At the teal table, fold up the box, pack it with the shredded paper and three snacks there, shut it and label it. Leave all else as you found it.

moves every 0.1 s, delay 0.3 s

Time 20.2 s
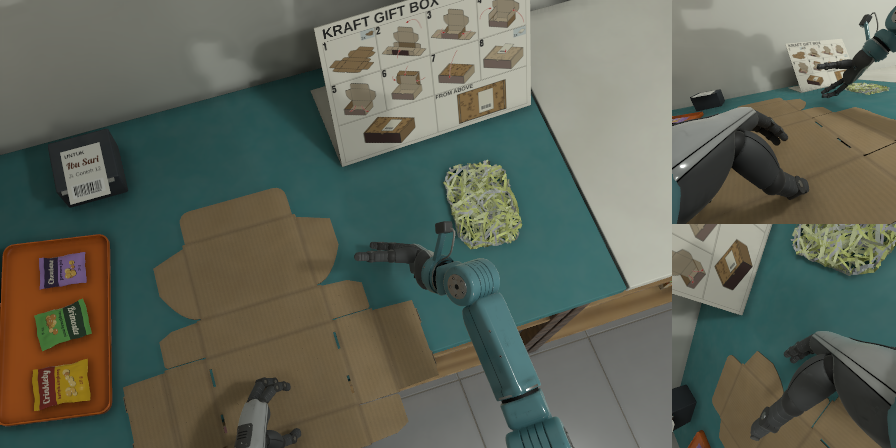C567 R515812373404521517526585545096t515488623i521606624m504607626e579786284 L481825304551579534530521407068t515494625i521412626m504411625e437795197

R497501501 L499502500503500500500
R492503504 L500505498509500501500
R488505506501500500500 L500509497513500502500
R488505506 L501509496515501502500
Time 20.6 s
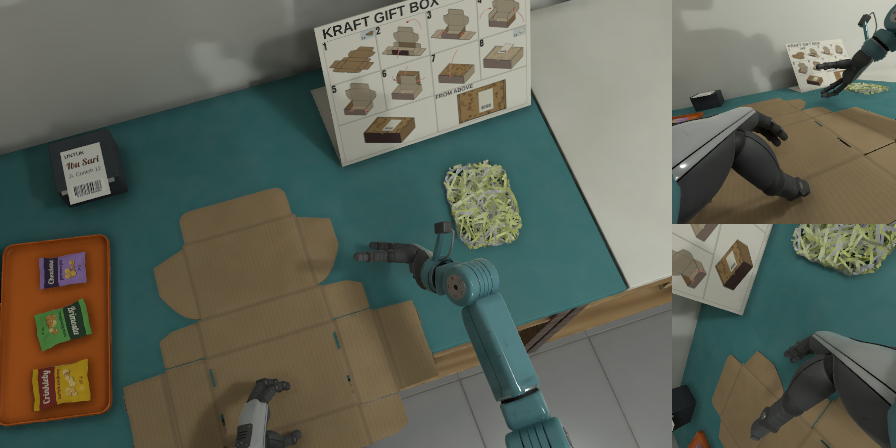C567 R514812374404521517527585545096t515488623i521606624m504607626e579786284 L481826305551578536530524407068t515495625i521412626m504412625e437795197

R481504508 L501508497512501502500t499500500
R470505510
R463504510e476492514 L500502500
R465502509e482490515 Lt498500500
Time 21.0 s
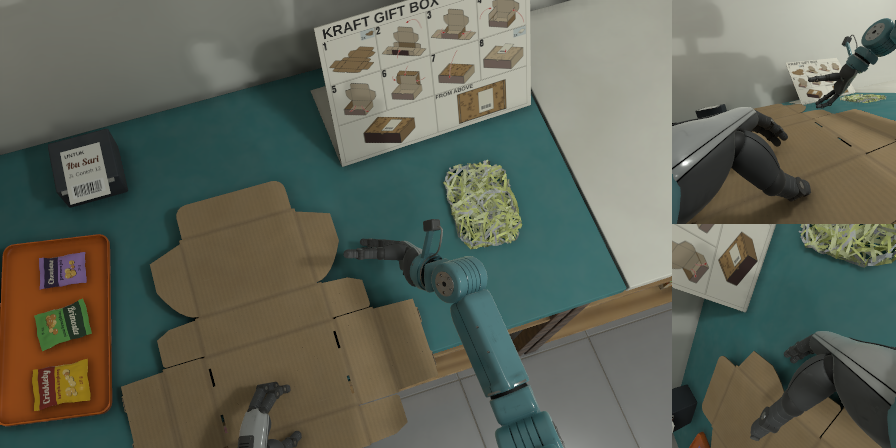C567 R509814376404521517527585546096t515488623i521606624m504607626e573785287 L481829304549572549528540413068t516495625i521412626m504412625e441795191

R475500506e489491512
R488500503e496495506 Lt498500499
hold
Lt498500499
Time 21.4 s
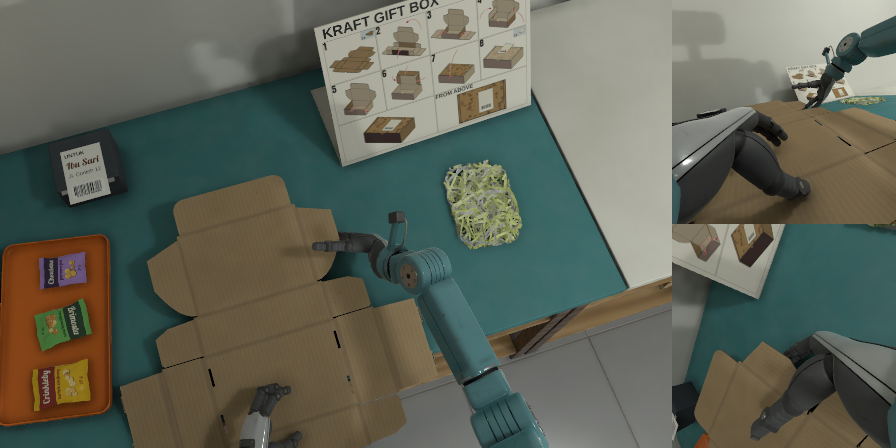C567 R495815380404521517527585546096t515488623i521606624m504607626e565781293 L481829304549572549528541413068t516495625i521412626m504412625e442795191

hold
Lt497500500
hold
hold
L499501501
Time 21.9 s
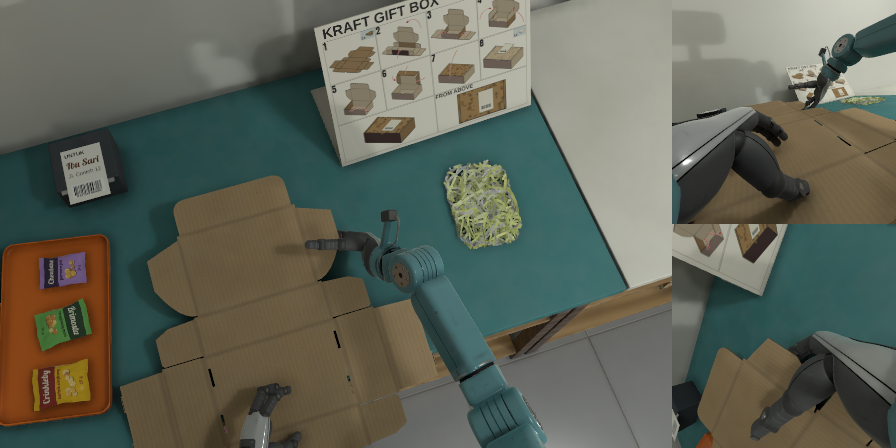C567 R494815380404521517527585546096t515488623i521606624m504607626e565781294 L481829304549572549528541413068t515495624i521412626m504412625e442795191

hold
hold
L500500500
L499499500499500500500t498502501i500498500m500498500
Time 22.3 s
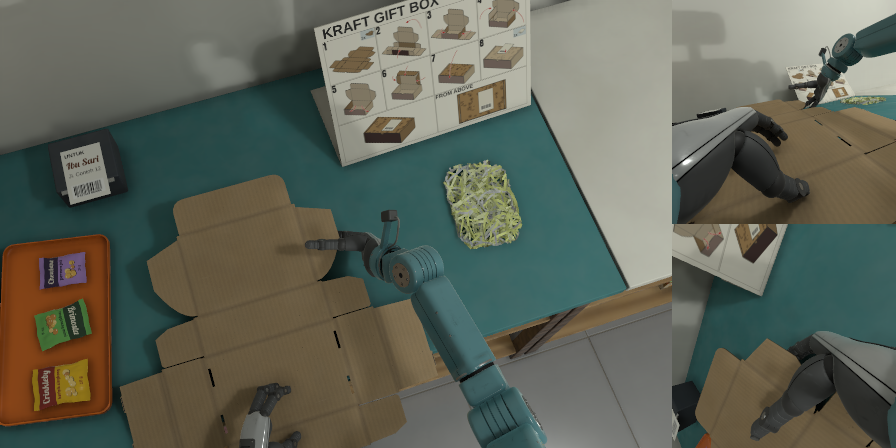C567 R494815380404521517527585546096t515488623i521606624m504607626e565781294 L481829304549572549528541413068t515495624i521412626m504412625e441795191

R500499500 L497497502489499498500t498508501i500492500m500492500
R500499499 L495495504479499495500t498513500i500490500m500490500
R500499499 L494491504474499493500t500510500
R499498499 L493490501473499491500t502503500
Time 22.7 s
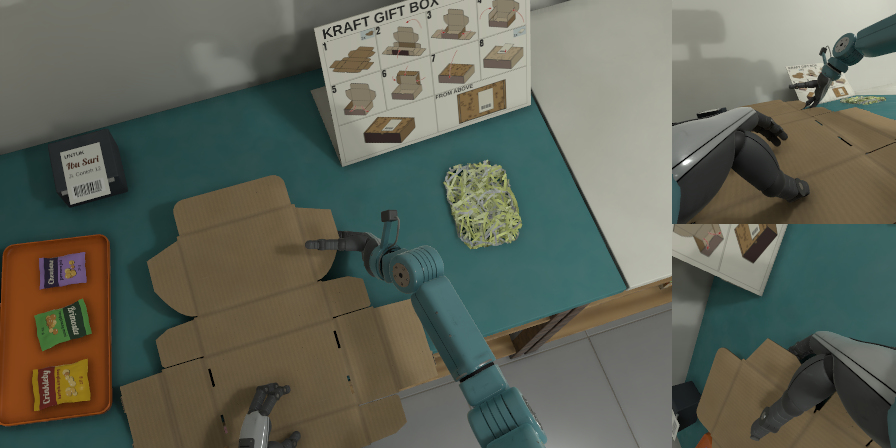C567 R494815380404521517527585546096t515488623i521606624m504607626e565781294 L480829304550574545529535411073t514497625i521409626m504409626e440795193

L493489500474498490500t502499500
R499498499 L491489500475497489500
R500498498 L490490501475497488500
L490493501476498489500
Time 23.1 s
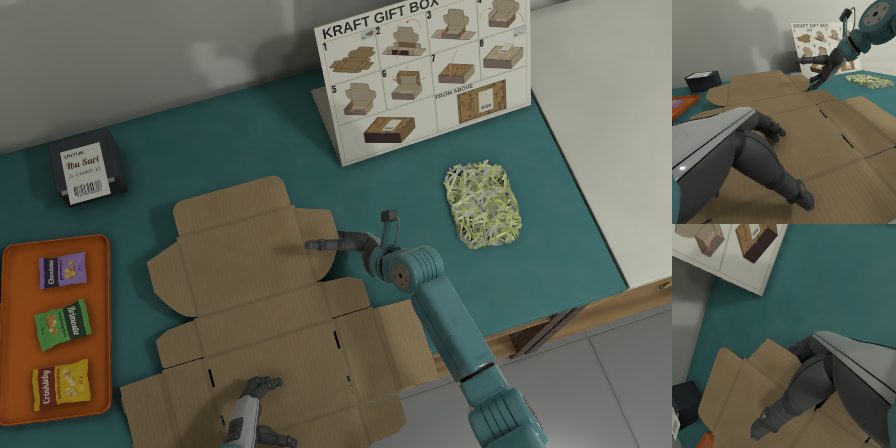C567 R494814379404521517527585546096t515488623i521606624m504607626e565781293 L477824303561578513534490406089t515505625i521402626m504402625e431794205

R500499499 L494498501483499492500
R499498499 L497503501492499496500
hold
R500499500
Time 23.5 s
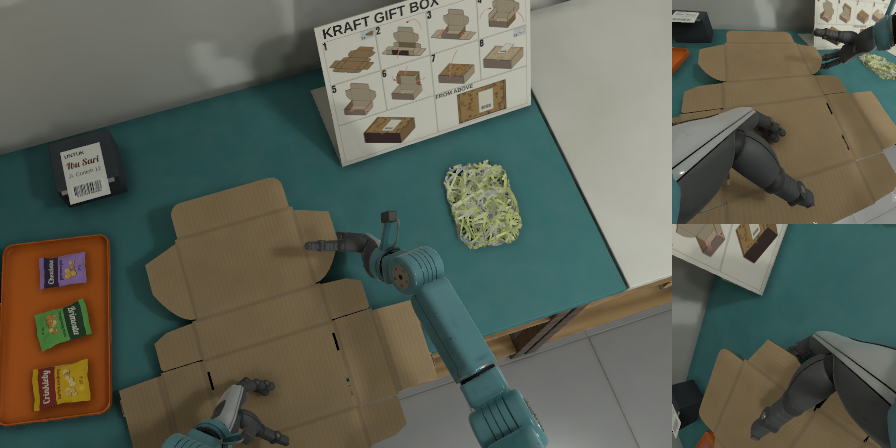C567 R494814379404521517527585546096t515488623i521606624m504607626e566782293 L474822303572569494532459415089t515505625i521402626m504402625e427793215

hold
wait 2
Ri500499500 L500502500m499498500
L500504500
L500507500
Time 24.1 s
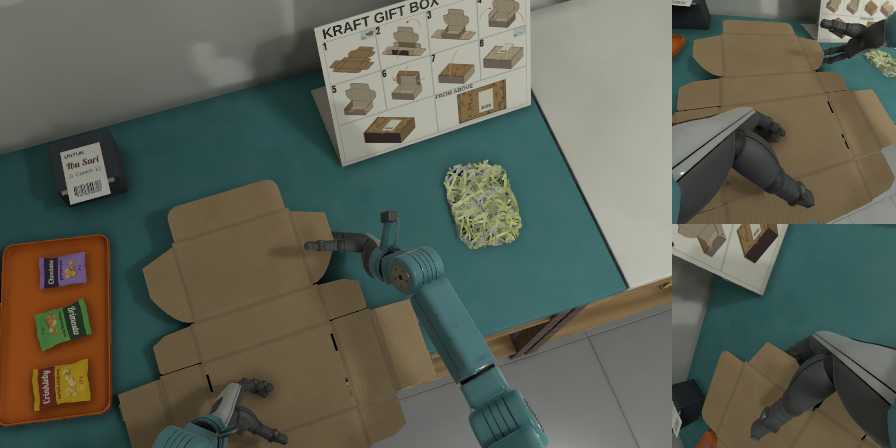C567 R494813379404521517527585546096t515488623i521606624m504607626e566782293 L474822303572569494533458415089t515505625i521402626m504402625e427793216

L500508499499500500500
L501509499m499496500
L501510498m498494500
L501510498
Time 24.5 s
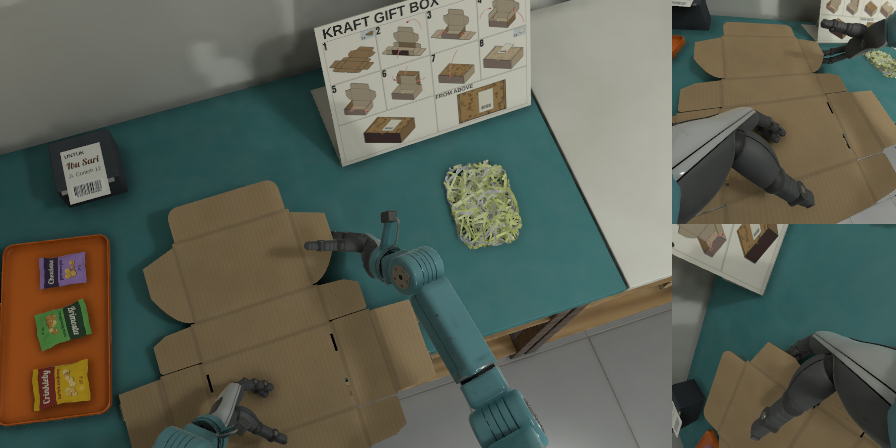C567 R494813379404521517527585546096t515488623i521606624m504607626e566782293 L474823304572569495533459415088t515505625i521402626m505404625e428793215

Lm496491501
Lm496490501
Lm495489501
Ri500498500 Lm495488501
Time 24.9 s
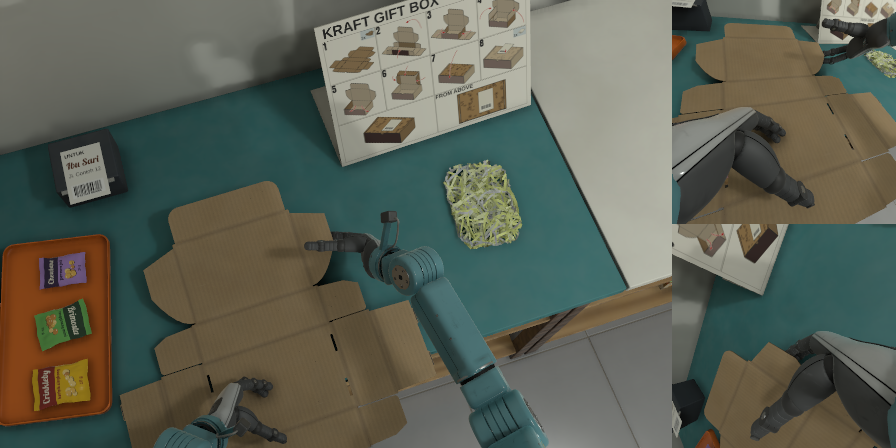C567 R494813379404521517527585546096t515488623i521606624m504607626e566782293 L474824304572570496533460414086t515505625i521402626m507407624e428793215

R498500500i500497501 Lm494487501
R490500496i500496501e499500499 L501510497m494486501
R481501491500499500500i500494502e495501498 L501512497m493485501
R475502488500498501500i500492503e490502497 L501513497m493484501
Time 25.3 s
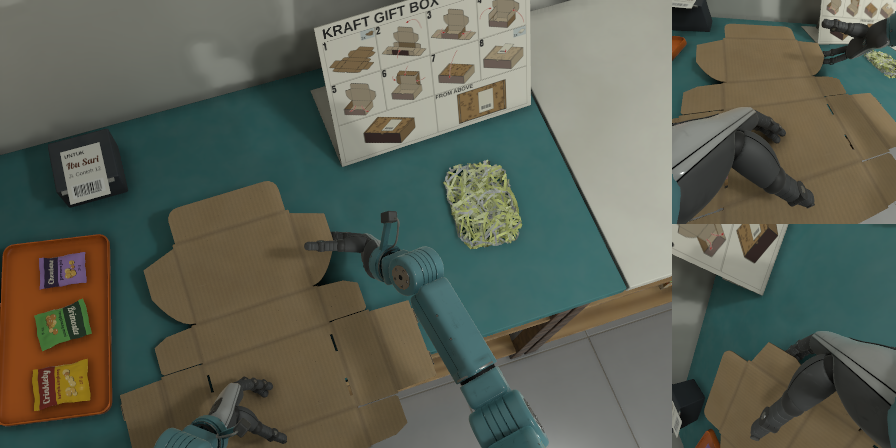C567 R494813378404521517527585546096t515488623i521606623m504607626e566782293 L474824304572570496533461414087t515505625i521402626m506406624e428793215

R475500487501497500500i499491503
R485487484506492499500i499492502 Lm492482500
R496472479512486498500i499492502 Lm492480500
R505466473517482497500 L502514496m492479499
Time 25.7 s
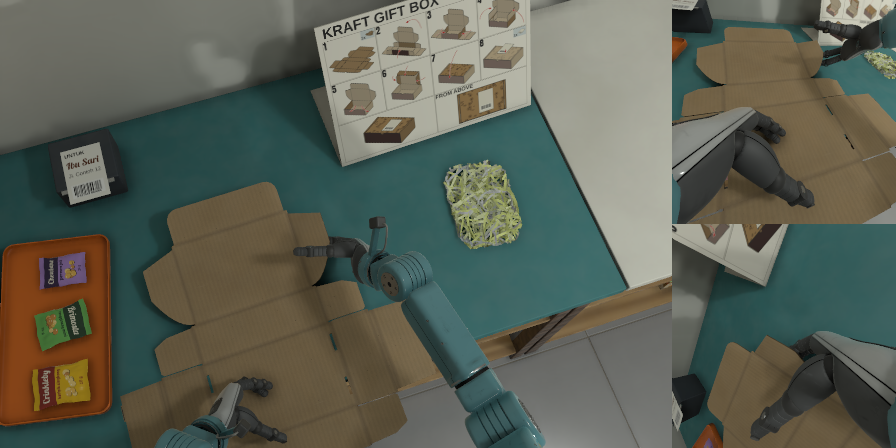C567 R485814374403521515526584547096t515488623i521603625m504607626e563782292 L474824304572570497533462414086t515505625i521402626m506407625e428793215

R509465468519480496500i499492502 L502514496m491478499
R511469463519480496500 Lm491476498
R513474458519482496500 L502514496m490475498
R514481454519485495500e541501481 Lm490473497
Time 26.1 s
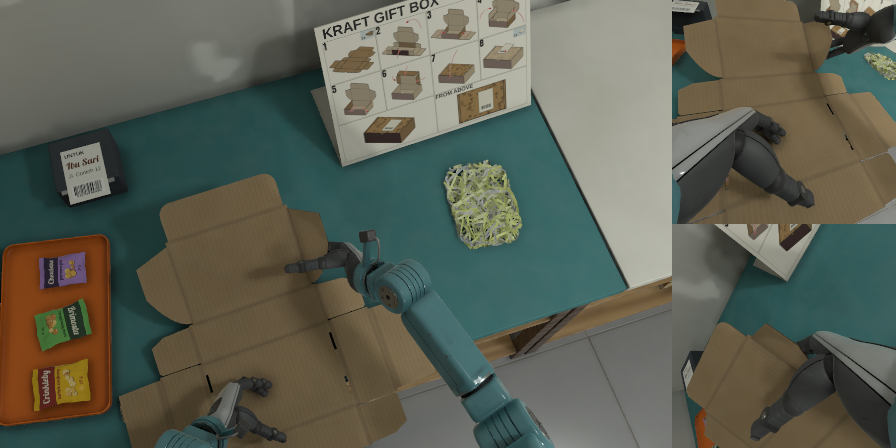C567 R486802365403523501518572567096t515488623i521601626m504607626e573784288 L474824304571570498534463414086t515505625i521402626m505408625e428793215

R514486452518488495500 Lm490473497
R513492452515491495500 L502513496m490473496
R514497453513493495500 Lm490473496
R514504457511494495500i500498500
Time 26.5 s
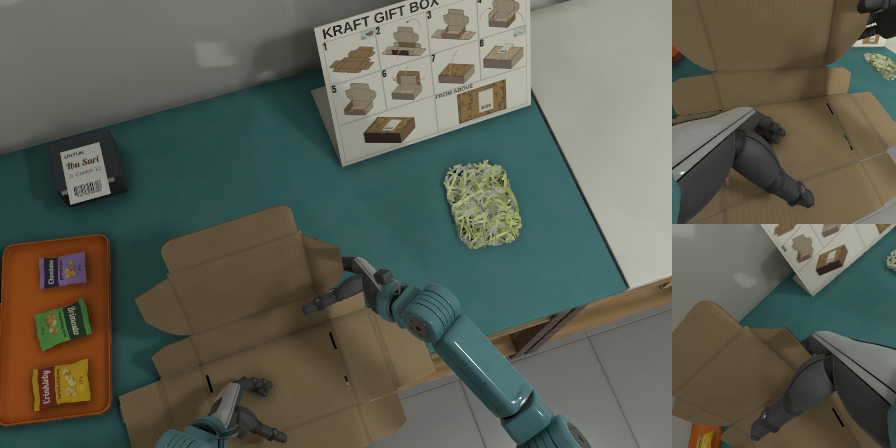C567 R494792344407533486504546589096t515488623i520598626m504607626e590785281 L474824304571570497533462414087t515505625i521402626m505405625e428793215

R512510460509495496500i500499500 Lm490474496
R512513462508496496500m500499500 Lm490474495
R510512469507496496500i500501500 Lm490473495
R500501501500499500500i501506499m500497500
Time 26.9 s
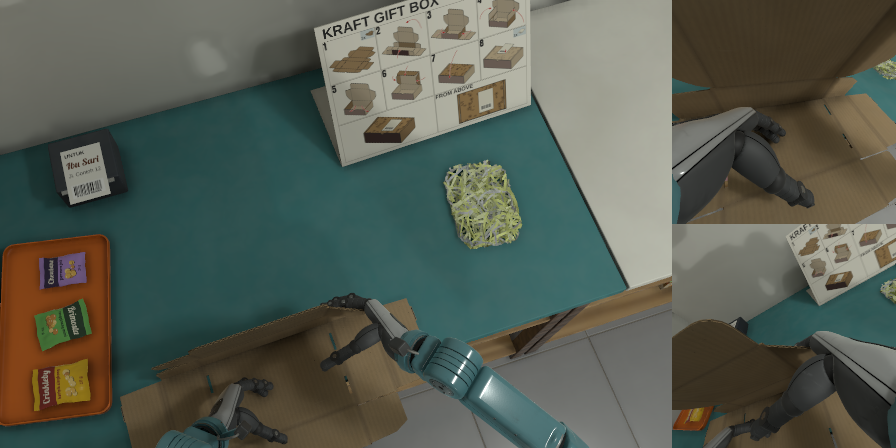C567 R500792327410542486499531595096t515488623i520596627m504607625e601785267 L474823304572570497533462414088t515505625i521402626m504404625e428793214

R488491536491503504500i501509498e483501533
R481489556486505505500i501508498m500497500e471501546 Lm491474495
R481493559485506505500e467499544
R483502557484507506500m500499500e466498537
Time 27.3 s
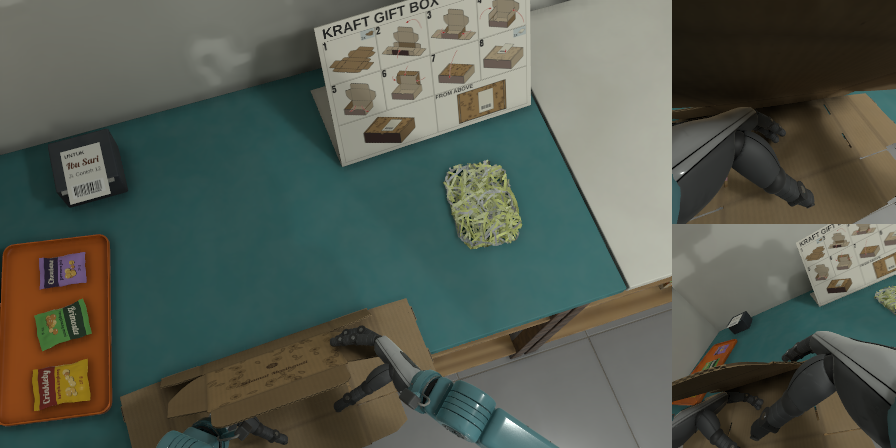C567 R502794321411544486498527596096t515488623i521600626m504607625e602785267 L474823303571570497533462414089t515505625i521402626m504402625e428793214

R487510557483509507500m500501500e467497531
R497517556482511506500 Lm491473495
R509523550482513504500
R519529533483512502500 L500513499m491473494
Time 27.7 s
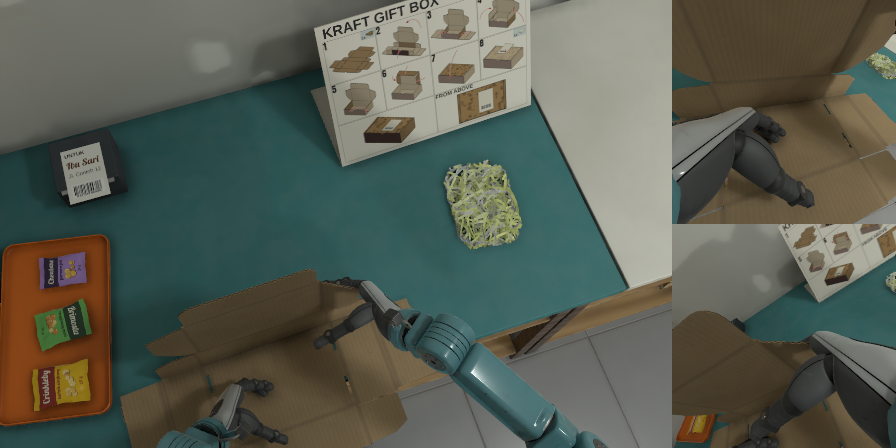C567 R494792345407533485503548588096t515488623i522605624m504605625e588784283 L474823303571570497533462414088t515505625i521402626m504403625e428793214

R523534513486509500500 Lm491472494
R523535490491504498500
R520533473496500497500
R515520464505495496500
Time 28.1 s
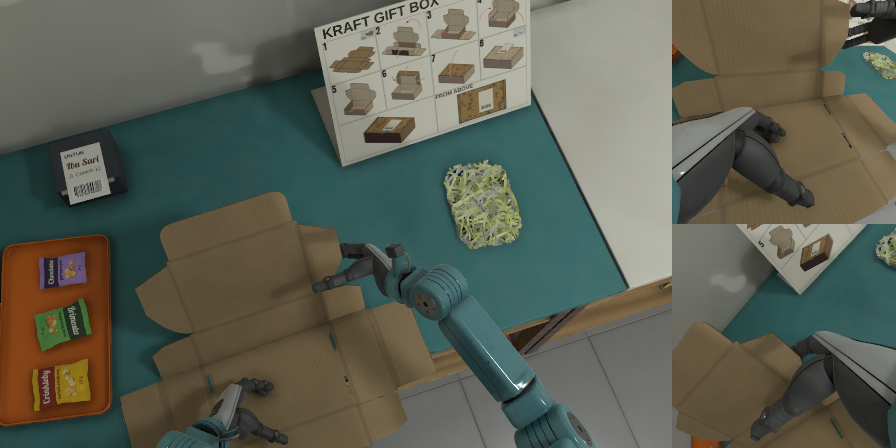C567 R499804362403525494514570570096t515488623i522605624m504606625e583783287 L474823304571570497533462414088t515505625i521402626m504403625e428793215

R510505462515491496500 Lm492472494
R506496465521487497500
R502496467522485497500i498499500
R494497470522484498500
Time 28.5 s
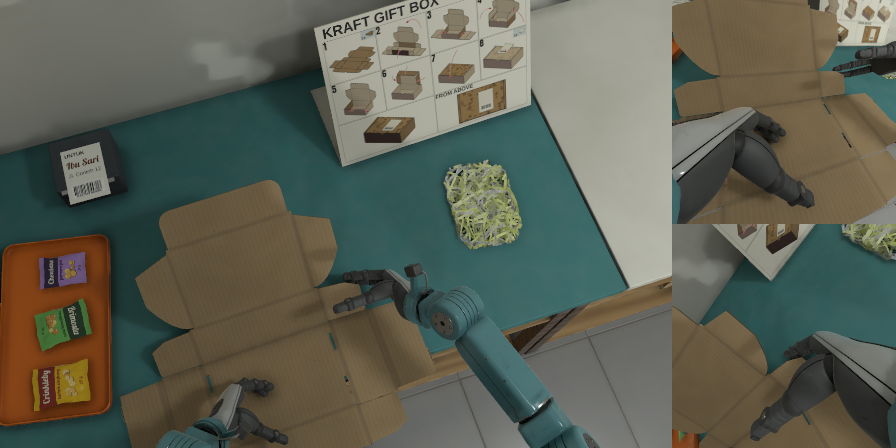C567 R506812350405529491514567573096t515488623i522606624m504606625e594786276 L474823303572570497533462414088t515505625i521402626m504403625e428793215

R486498473521485498500
R479500480518487499500
R476502487513489499500
R483502494507494499500
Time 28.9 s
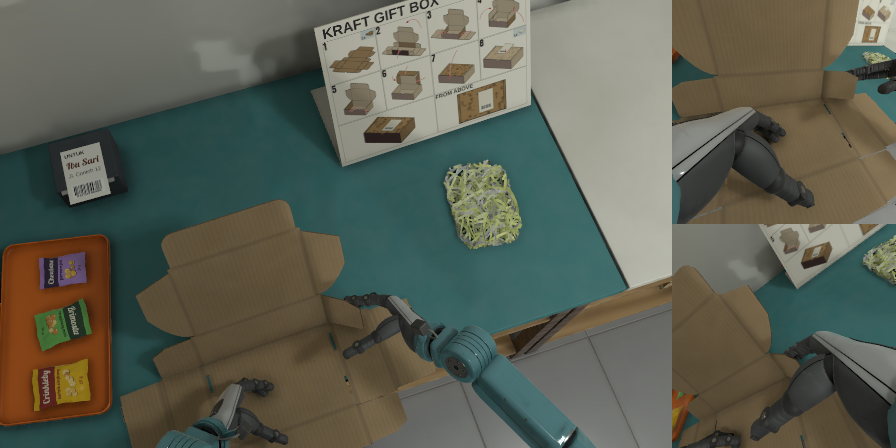C567 R506810336409538482498539592096t515488623i521604625m504606625e602785269 L474823303572570497533462414089t515505625i521402626m504402625e428793215

R493501499i500503499
Ri500504498
Ri500505498
hold
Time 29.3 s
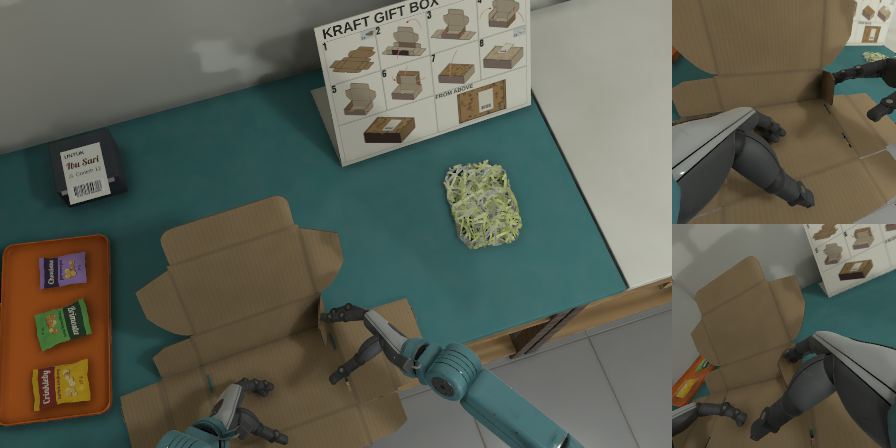C567 R499811330412542478487523596096t515488623i520603625m504606625e599786269 L474823303572570497533462414089t515505625i521402626m504402625e428793215

Ri501504498 Lm493472495
R499502503
R499502504i501505498
hold
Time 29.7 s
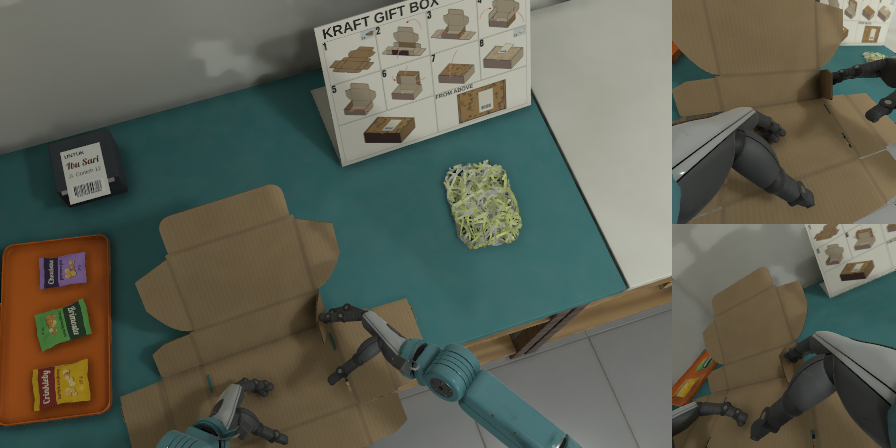C567 R499811330412542478487523596096t515488623i520604625m504606625e599786269 L474823303572570497533462414089t515505625i521402626m504402625e428793215

R499502502
hold
hold
hold
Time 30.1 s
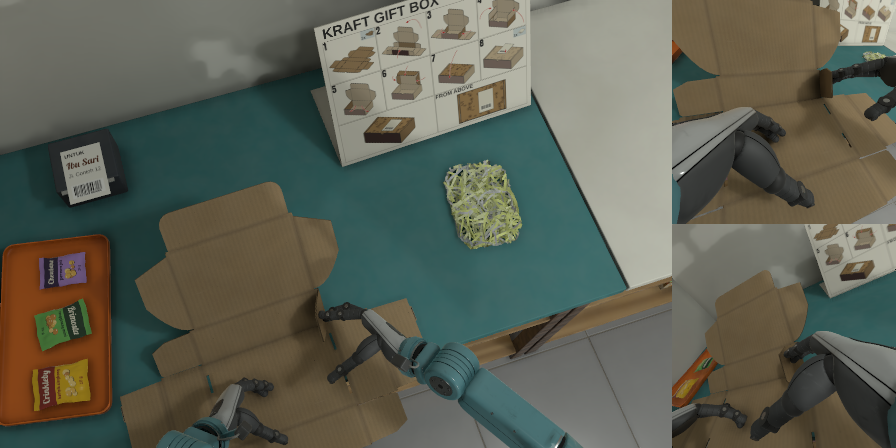C567 R499811331412542478487523596096t515488623i521606624m504606625e599786270 L474823303571570497533462414089t515505625i521402626m504402625e428793215

Lt498510497m493472494
Lt497520493
Lt498519493
hold
hold
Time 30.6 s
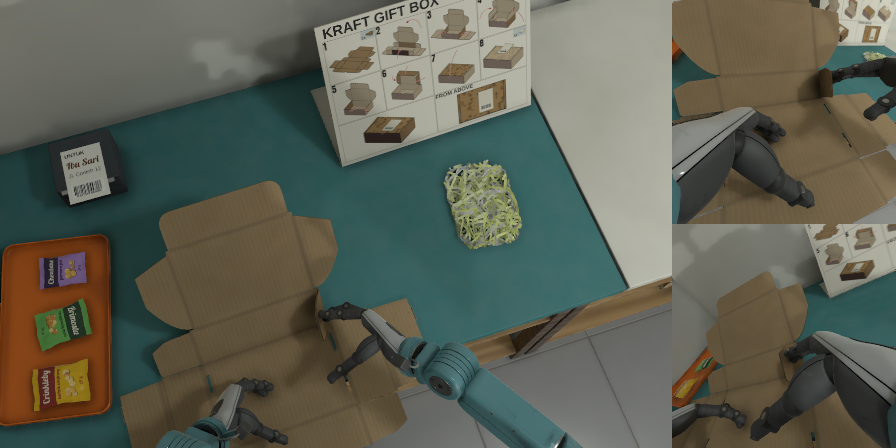C567 R499811331412542478487523596096t515488623i521606624m504606625e599786270 L474823303571570497533462414093t514510623i521402626m504402625e428793215

Lt499505497
hold
Ri500503498
Ri500503498
Ri500502498
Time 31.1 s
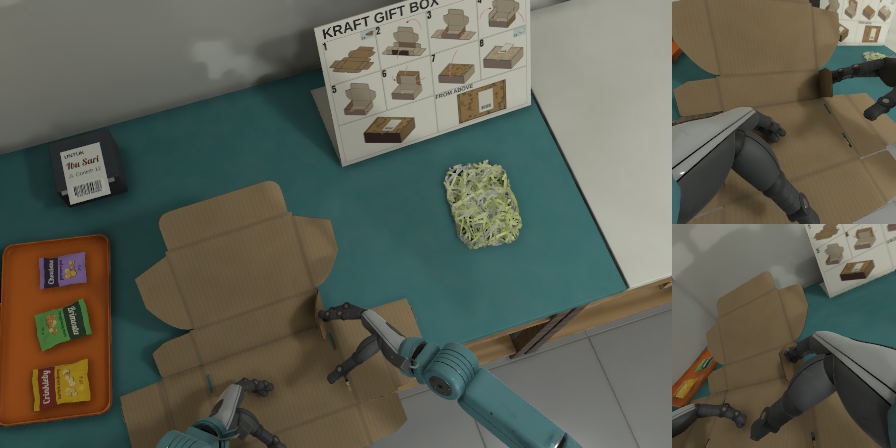C567 R499811331412542478487523596096t515488623i521605624m504606625e599786270 L474823303571570497533462414096t512526616i521402626m504402625e428793215

Ri500503498
hold
R502501504499501500500i500504498
R512503516491506501500i500505497
R524506529484511502500
R533506529490508502500i500505498
R537504521501501502500i500501500
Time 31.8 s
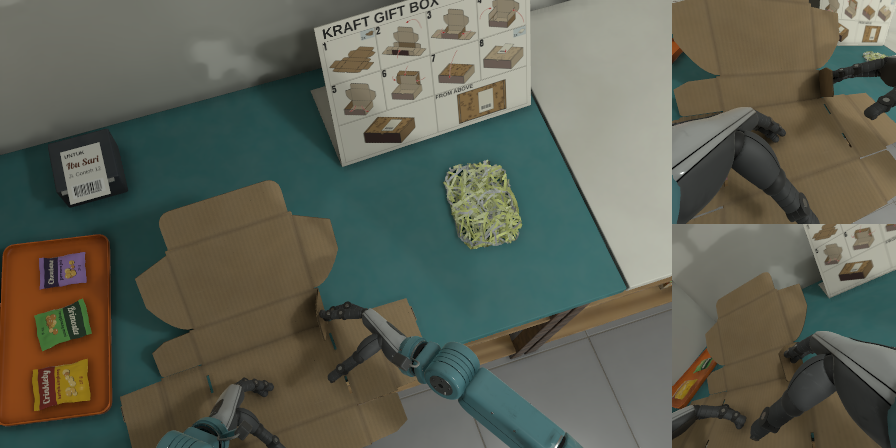C567 R501811333411541479491528595096t515488623i521605624m504606625e599786270 L474823303572570497533462414096t512526616i521402626m504402625e428793215

R533503509511494502500
R526502500518489501500i500499500
R523502494522488501500
R523502491523488501500
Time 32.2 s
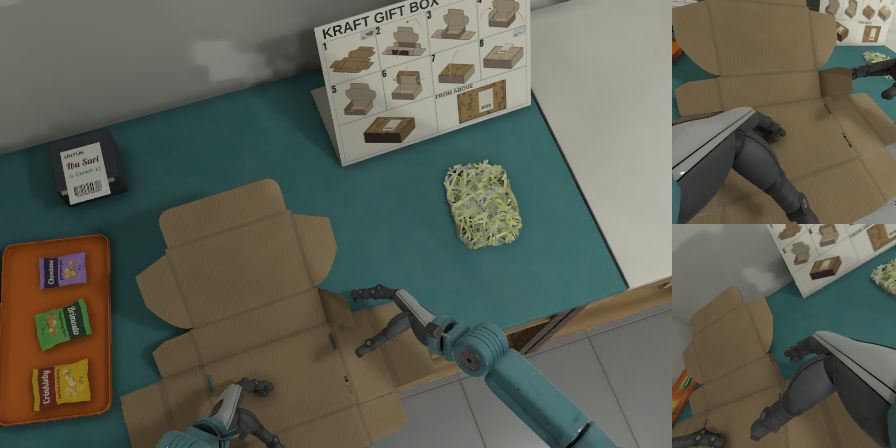C567 R516813341410538480490526596096t515488623i521607624m504606625e608779273 L474823303571570496533462414096t512526616i521402626m504402625e428793215

R520502485525490501500
R516502478526493502500
R509504468527498502500
R503506461527504503500
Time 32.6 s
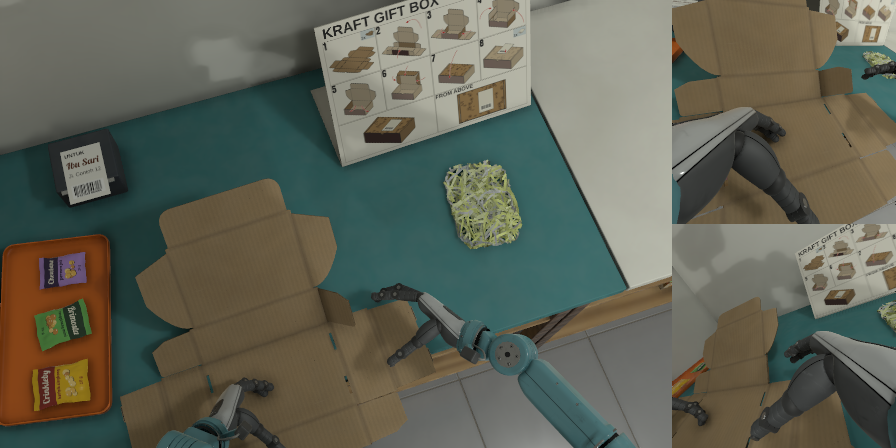C567 R525813337412543480476496597096t515488623i521606624m504606625e611780264 L474823303572570496533462414096t512526616i521402626m504402625e428793215

R497508455526508504500
R494509452525511504500e447512425
R492510450525512505500e445502433
R491512449524512505500e442496445
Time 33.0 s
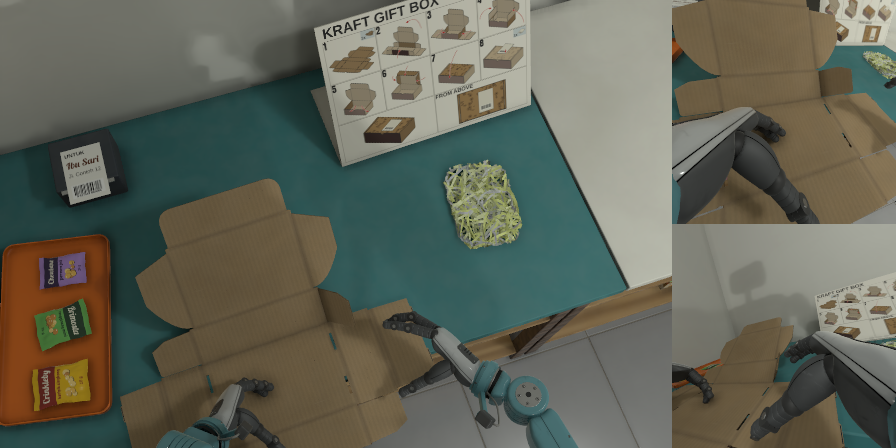C567 R527815319409542505483454587096t515488623i521606624m504606625e599789236 L474823303571570496533462414096t512526616i521402626m504402625e428793215

R487517453522511504500e450494463
R483523460520510504500e467497484
R477529478514506503500e486506507
R471533499e496514527
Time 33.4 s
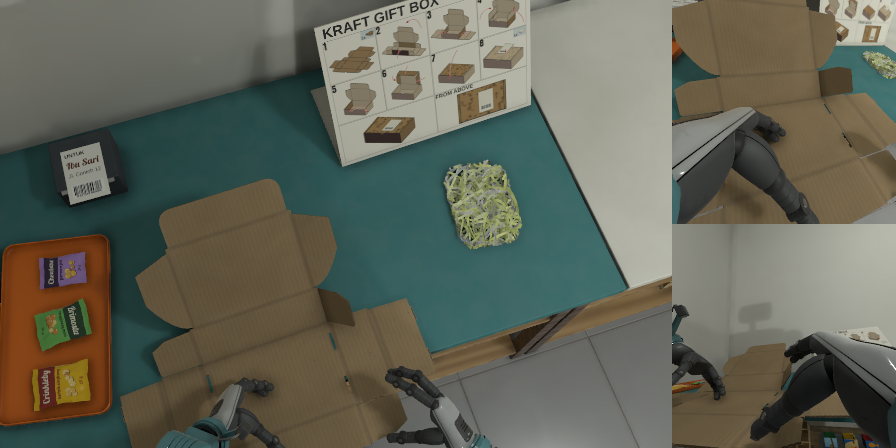C567 R525820301410531531500429571096t515488623i521606624m504606625e576788212 L474823303572570496533462414096t512526616i521402626m504402625e428793215

R468526517e501515536
R468515527e498513534
R477506522e498508523
R489502510e500503509
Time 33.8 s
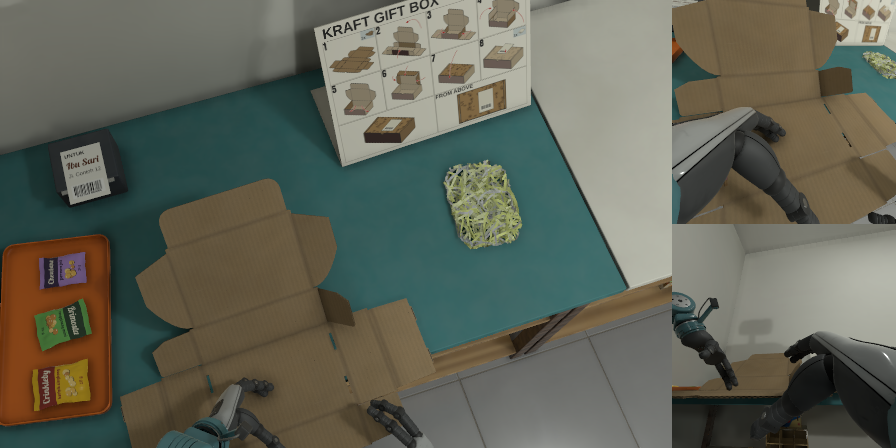C567 R512832299411523539507421561096t515488623i521606624m504606625e572792220 L474823303571570496533461414096t512526616i521402626m504402624e428793214

hold
R500501501
hold
R499490502
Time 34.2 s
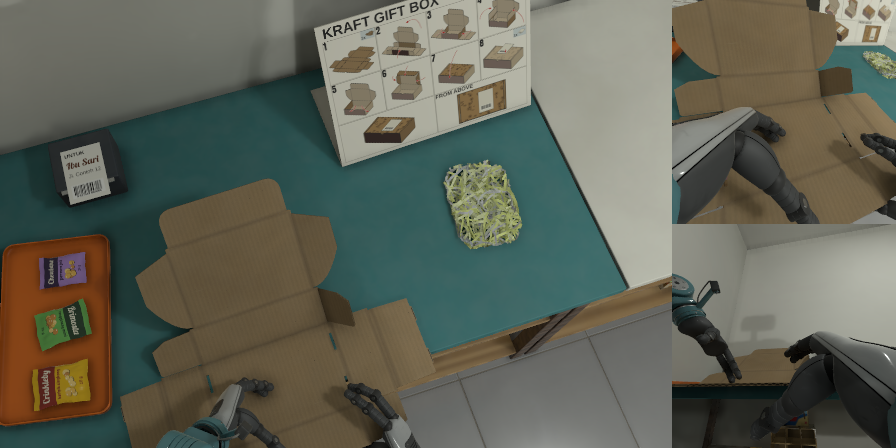C567 R508832303411524539506421561096t515488623i521606624m504606625e571794226 L474823303571570496533462414096t512526616i521402626m504402624e428793215

R498476502
R497467504498498499500
R496465507495496497500e523493490
R493467513494494496500e529496502
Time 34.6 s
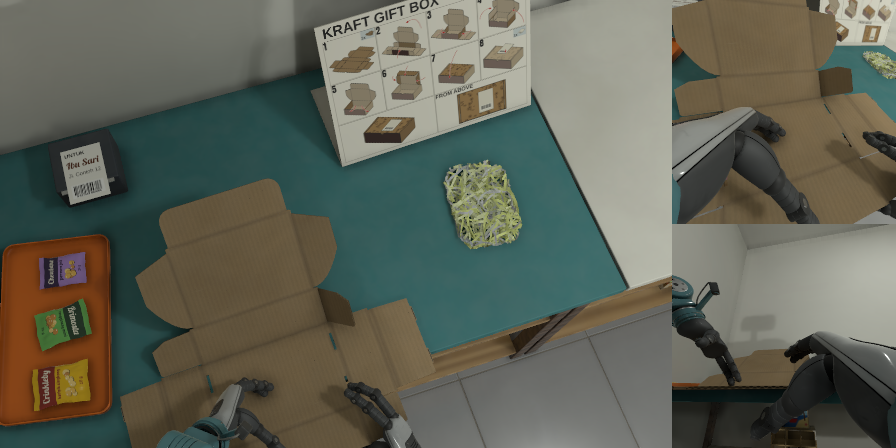C567 R507828303411524539506421562096t515487623i521606624m504606625e572793222 L474823303572570496533462414096t512526616i521402626m504402624e428793215

R490470519493493496500t501504501
R488474525494493496500t502506502
R488480527494494495500t503508503
R491488521496496496500t503508503e513502526
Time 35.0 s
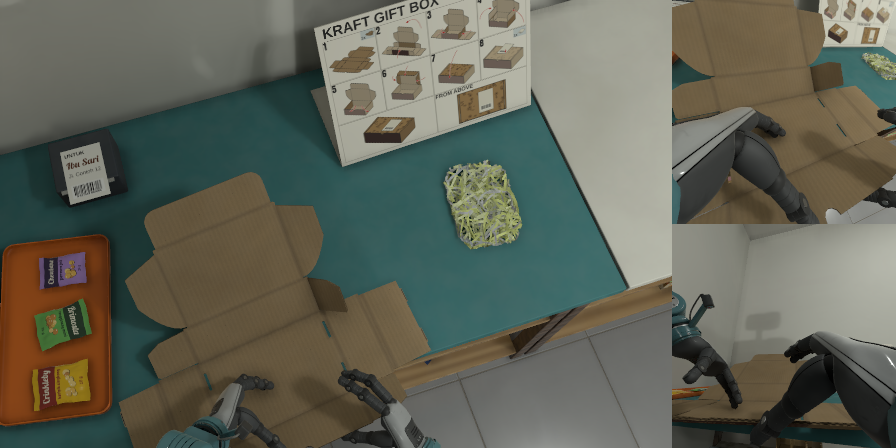C567 R505814307410532529496427568096t513482621i521606624m504606625e583792223 L474823304571570497533463413096t512526616i521402626m507391623e428793215

R496495510t503509503
Rt502510503
hold
Rt502509503
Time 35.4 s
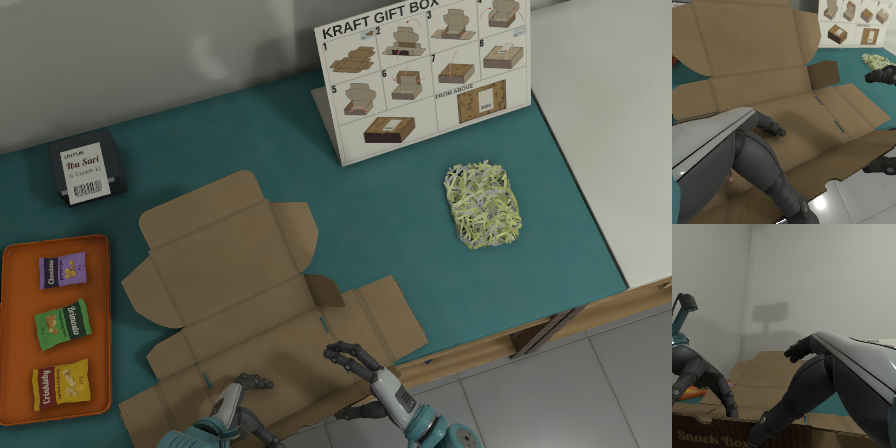C567 R501808314410538521487431571096t515485622i521606624m504606625e589792234 L474823304571570498533463413096t512526617i521402626m508389623e428793214

Rt503509503
hold
hold
Rt502508502
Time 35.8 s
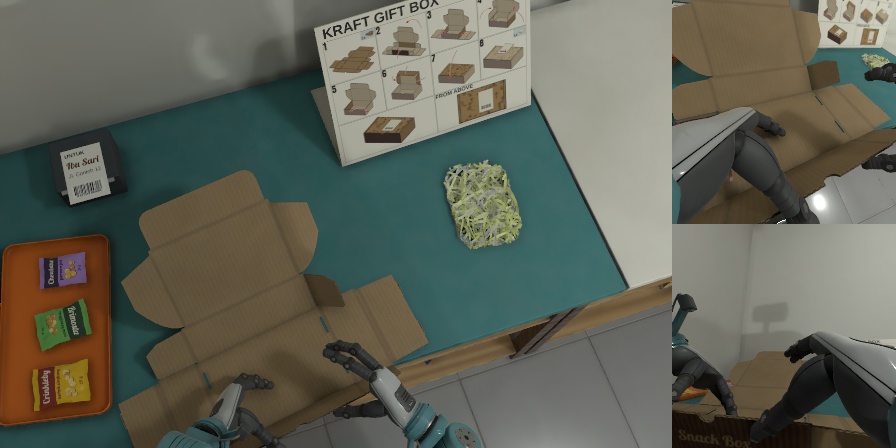C567 R501808314410538521488431571096t515487623i521606624m504606625e589792234 L474823304571570498533463413096t512526616i521402626m508389622e428793214

hold
Lt500502499
Lt501495503
Lt502485507
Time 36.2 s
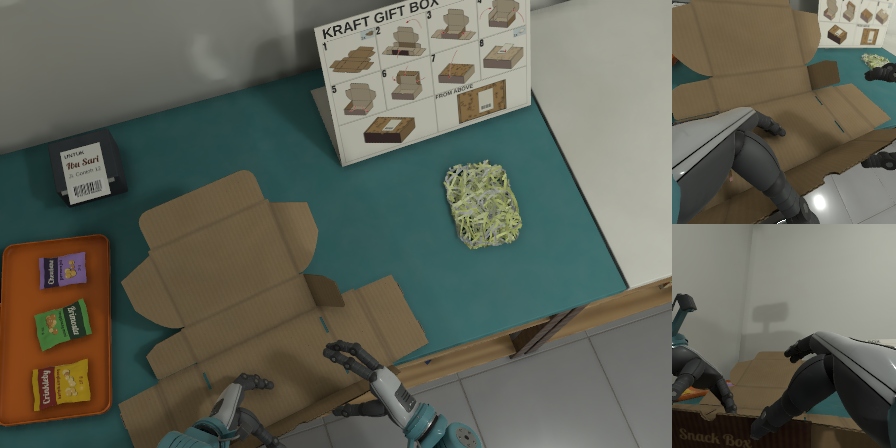C567 R501808314410538521488431571096t515489623i521606624m504606625e589792234 L474823304571570498533463413096t512526616i521402626m508389622e428793214

Rt502506501 Lt502483508
hold
Rt502505501 Lt501486504
Lt501484505
hold
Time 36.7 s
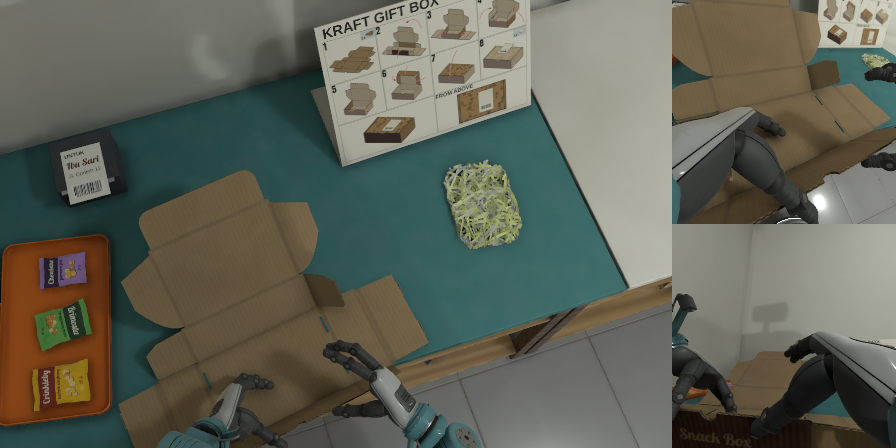C567 R501808314410538521488431571096t516490623i521606624m504606625e589792233 L475823304571570497533463413096t514515622i521402626m508388622e428793214

hold
Rt501503500
Rt500502499
hold
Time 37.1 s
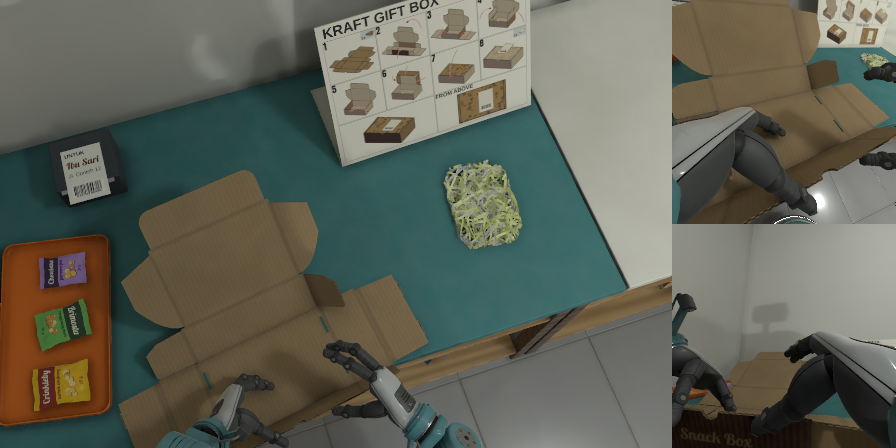C567 R501808314410538521488431571096t516491623i521606624m504606625e589792233 L475823303572570497533463413096t515511623i521402626m508387622e428793214

Rt500502500
Rt500502501
Rt499502501 Lt501489501
Lt501488501
hold
